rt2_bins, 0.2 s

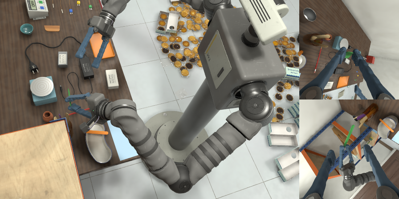R 596 -88 323, 50 78 -38, -61 1 -79, 80. L 674 81 306, 63 -51 -58, 20 -62 76, 17. Camera 648 573 1330, -23 -41 -89, -97 20 16

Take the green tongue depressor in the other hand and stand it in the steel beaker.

0 128 128 128 128 128 128 90 137 134 128 153 116 118 230
